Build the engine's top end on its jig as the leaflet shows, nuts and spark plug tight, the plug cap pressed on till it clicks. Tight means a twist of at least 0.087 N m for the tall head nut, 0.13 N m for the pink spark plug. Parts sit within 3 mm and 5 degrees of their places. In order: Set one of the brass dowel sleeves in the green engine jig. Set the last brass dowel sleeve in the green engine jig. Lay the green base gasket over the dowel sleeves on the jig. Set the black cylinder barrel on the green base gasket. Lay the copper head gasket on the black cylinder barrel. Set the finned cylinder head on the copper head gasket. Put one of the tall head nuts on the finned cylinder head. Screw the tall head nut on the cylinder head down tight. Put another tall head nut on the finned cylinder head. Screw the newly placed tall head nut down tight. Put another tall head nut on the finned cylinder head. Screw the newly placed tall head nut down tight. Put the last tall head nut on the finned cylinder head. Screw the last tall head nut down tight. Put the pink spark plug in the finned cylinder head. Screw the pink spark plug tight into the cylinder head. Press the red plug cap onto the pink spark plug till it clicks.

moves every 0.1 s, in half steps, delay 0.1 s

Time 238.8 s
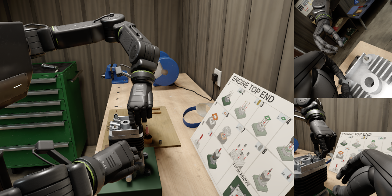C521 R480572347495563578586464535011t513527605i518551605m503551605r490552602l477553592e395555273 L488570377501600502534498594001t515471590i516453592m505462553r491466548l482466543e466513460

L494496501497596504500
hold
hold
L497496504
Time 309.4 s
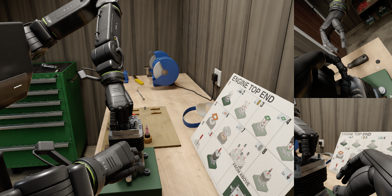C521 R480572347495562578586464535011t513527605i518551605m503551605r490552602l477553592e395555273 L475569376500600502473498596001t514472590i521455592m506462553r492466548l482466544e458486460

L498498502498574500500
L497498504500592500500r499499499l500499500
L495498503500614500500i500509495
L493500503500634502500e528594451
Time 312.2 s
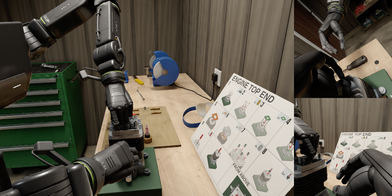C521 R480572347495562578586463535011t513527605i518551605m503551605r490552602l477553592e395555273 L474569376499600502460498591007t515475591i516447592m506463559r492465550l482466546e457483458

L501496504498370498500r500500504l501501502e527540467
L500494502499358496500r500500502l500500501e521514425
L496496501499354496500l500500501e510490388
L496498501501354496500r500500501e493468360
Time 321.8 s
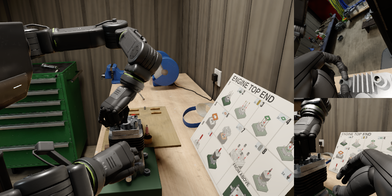C521 R480572347495562578586464535011t513527605i518551605m503551605r490552602l477553592e395555273 L474569375500600501582500558000t514471591i521455592m505463553r491465547l482465543e467514454

L497498504
Lt504492496
Lt504493497
Lt502497499i498505497
L497498504500494498500t500501500i500499500
L499498504500478498500t500501500e497490514
L499498504500454498500t500502500i501498500
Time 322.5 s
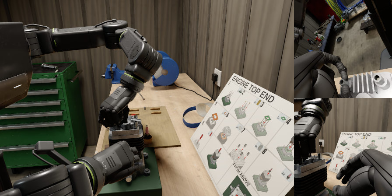C521 R480572347495562578586464535011t513527605i518551605m503551605r490552602l477553592e395555273 L474569375500600501581500559002t514473591i521454592m505463553r491464547l482465543e467514454

L501498504498420498500t500502500i501498500
L501500504498390500500t500504500i500494500m500500502r500500501l500500501e479456565
L501498504498370500500t500502500i497494500m500500505r500501503l501502502
L502498502498362500500t500499500i495496500m500502506l501502503e465374522
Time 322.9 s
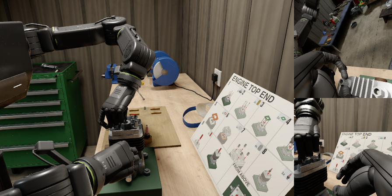C521 R480572347495562578586464535011t513527605i518551605m503551605r490552602l477553592e395555273 L474570375501600502546498589007t514476591i521449592m505463554r492464548l482465543e464507464

L500496502496378499500i495499500m500501506r500501505l500501505e460344476
L498494502496404499500m500500505
L495496505498426500500r500500503l500500503e460376433
L495498505500436500500i499500500r500500502e482450470
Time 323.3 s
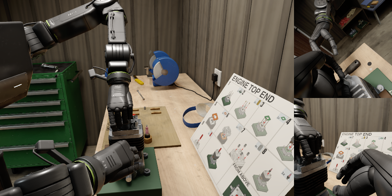C521 R480572348495562578586464535011t513527605i518551605m503551605r490552602l477553592e395555273 L475569375500600501481499598007t514474591i516447592m505464561r492466553l482467548e457482457

L495500505500434500500r500500502
L499498506498412500500
L503496507498384498500l500500501e526546491
L501496504498364498500
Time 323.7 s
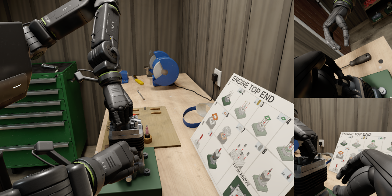C521 R480572348495563578586464535011t513527605i518551605m503551605r490552602l477553592e395555273 L474570376499600502442498582007t514474591i515447592m505463562r492466555l482467549e459486458

L500496502499356496500e518506408
L496498501501354496500e504482376
L496498501503354496500e481454349
L493498503503354496500e461442339
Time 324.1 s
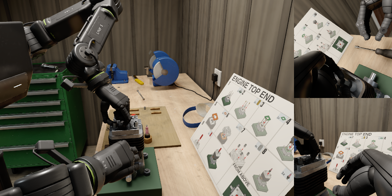C521 R480572347495563578586464535011t513527605i518551605m503551605r490552602l477553592e395555273 L475569377499600500401499514007t514474591i515447592m505463562r492466555l482467550e461485442

L493498505503362496500e452450352
L493496503502400498500t501499499
L495498503502444498500
hold
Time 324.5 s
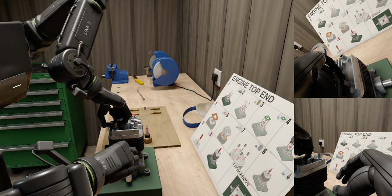C521 R480572347495562578586464535011t513527605i518551605m503551605r490552602l477553592e395555273 L474569377500600500416500446007t514474591i515447592m505463562r492466555l482467550e455479423

hold
hold
hold
L498498502500502500500
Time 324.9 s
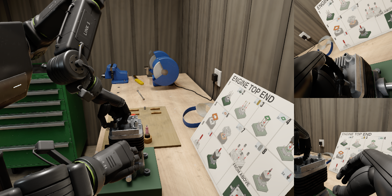C521 R480572347495563578586464535011t513527605i518551605m503551605r490552602l477553592e395555273 L474569377500600501418501442007t515475590i515447592m505463562r492466555l482467550e455479422

L498498502500510500500
L500498502500530502500e497490514
L500500502500550502500
L499498504500546500500
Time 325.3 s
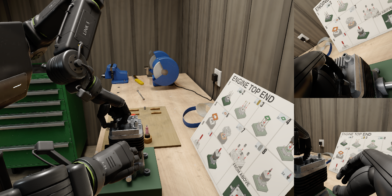C521 R480572347495562578586464535011t513527605i518551605m503551605r490552602l477553592e395555273 L474569377500600501413500450007t515474590i515447592m505463562r492466555l482467550e454477424

L497498504
hold
hold
hold
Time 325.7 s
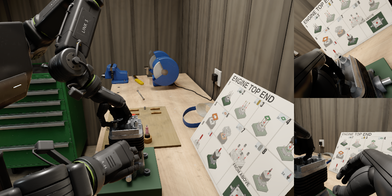C521 R480572347495563578586464535011t513527605i518551605m503551605r490552602l477553592e395555273 L474569377500600501406501465007t515474590i515447592m505463562r492466555l482467550e454477426

L500500502498502500500t500496500i501505499
L499500504498504500500
L499498504500506500500t499501500i500505500
L499498504500512500500t500502500i500504501
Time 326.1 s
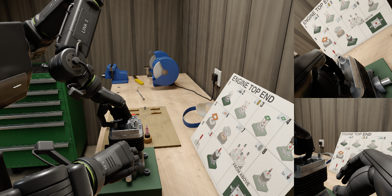C521 R480572347495562578586464535011t513527605i518551605m503551605r490552602l477553592e395555273 L474569377500600500406500466003t515473591i516451591m505463562r492466555l482467550e454476426

L500500502500542502500i500504500
L500500500500578502500i501505499e529526581
L500500500500612502500t500497499i500503498e535538619
L500498500498630500500t500493497i501505496m500500498r500500498l501500498
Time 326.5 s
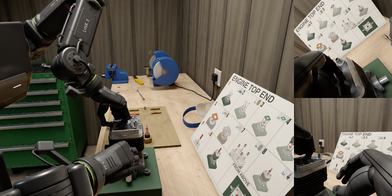C521 R480572347495562578586464535011t513527605i518551605m503551605r490552602l477553592e395555273 L475569376499600501400499493004t515475591i516454592m505463562r492466555l482467550e457479437

L498498500498640500500t501491496i502507495m500500497
L496498499498642500500r500500498e504536621
L496498499498630500500t501492497i501508496m500500497r500500498l501500498e504542603
L496498501498614502500r500500498e500530569
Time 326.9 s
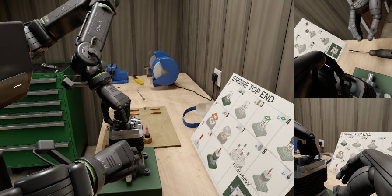C521 R480572347495563578586464535011t513527605i518551605m503551605r490552602l477553592e395555273 L475570376499600502424498565001t515472590i517454592m505463559r492466553l482467548e459484456

L496498501498602502500m500500497r500500498l500500498e493498525
L498498502498590500500
L498498500496582499500m500500497r500500498l500500498
L498496500496578499500
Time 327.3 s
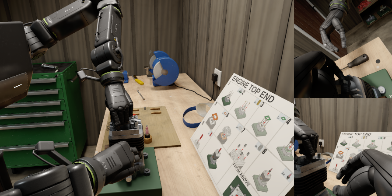C521 R480572347495562578587464535011t513527605i518551605m503551605r490552602l477553592e395555273 L474570376500600503473497596001t515471590i515453592m505463556r492466551l482467546e458486460

L498498502498582502500
L498498502498602502500m500499498r500499498l500499498
L496498501498622502500e531608480
L493498503498638502500
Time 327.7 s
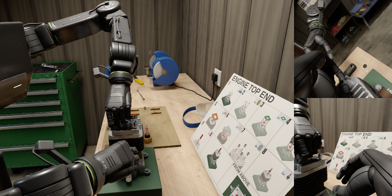C521 R480572347495563578586464535011t513527605i518551605m503551605r490552602l477553592e395555273 L474569375501600502523498597001t515472590i515454592m506463553r492465549l482466544e464505464

L493498503497634504500
L495498503497596504500r500499499l500499499e517534434
hold
L497498504
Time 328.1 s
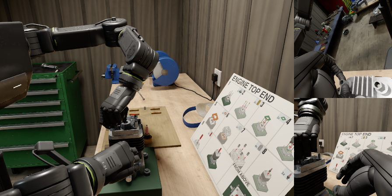C521 R480573347495562578586464535011t513527605i518551605m503551605r490552602l477553592e395555273 L474569375499600500579500561001t515472590i515454592m506462553r492465547l482465543e467513454

L497498504500504498500
hold
hold
L497498504500498500500t500497499i501504498
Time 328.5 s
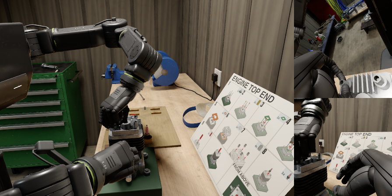C521 R480572347495562578586464535011t513527605i518551605m503551605r490552602l477553592e395555273 L474569375500600500582500558001t515472590i515454592m506462553r492464547l482465542e467513454

L497498504500496500500t500501500i500500501
L499498504500482500500i500499500
L499498504500460498500t500502500i499498500
L502500502500428498500i499498499
